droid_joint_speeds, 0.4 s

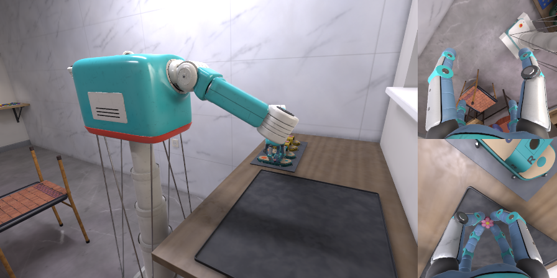R joints -5 64 -7 109 61 -87 121, 307 -497 84, 0 -1 -100, -21 -98 1, 18, tips 0 -15 123, 16 0 123, 0 16 122, -16 0 123. L joints 45 86 -24 124 -79 104 -39, 340 376 351, 0 0 -100, 0 -100 0, 126, tips 0 73 123, 73 0 123, 0 -73 123, -73 0 123. Torso joints 570. Base. Camera -613 -705 509, 81 48 -33, 50 -87 -5

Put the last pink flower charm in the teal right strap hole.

[0.87, -0.34, -0.35, -0.80, -0.15, -0.17, -0.01, 0.97, 0.000, 0.000, 0.000, 0.000, 0.000, 0.000, 0.000, 0.000, 0.000, 0.000, 0.000, 0.000, 0.00, 0.00, 0.00, 0.00, 0.00, 0.00, 0.00, 0.00, 0.000, 0.000, 0.000, 0.000, 0.000, 0.000, 0.000, 0.000, 0.000, 0.000, 0.000, 0.000, 0.000, 0.000, 0.000, 0.000]
